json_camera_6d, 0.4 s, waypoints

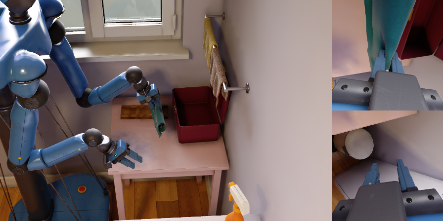R -128 219 1769, 73 49 47, 68 -58 -45, 39. L -41 -12 1968, 44 65 62, 89 -39 -22, 14. Base. Camera 1468, 0 -75 -66
{"right": {"position": [-0.128, 0.219, 1.769], "rotation": [-0.053, -0.651, 0.758, 0.681, -0.578, -0.449], "gripper": 0.039}, "left": {"position": [-0.041, -0.012, 1.968], "rotation": [-0.098, -0.652, 0.752, 0.891, -0.394, -0.225], "gripper": 0.014}, "base": [0.000, 0.000, 0.000]}

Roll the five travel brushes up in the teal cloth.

{"right": {"position": [-0.128, 0.219, 1.769], "rotation": [-0.053, -0.650, 0.758, 0.682, -0.578, -0.449], "gripper": 0.039}, "left": {"position": [0.002, -0.063, 1.971], "rotation": [-0.102, -0.655, 0.749, 0.881, -0.410, -0.238], "gripper": 0.007}, "base": [0.000, 0.000, 0.000]}
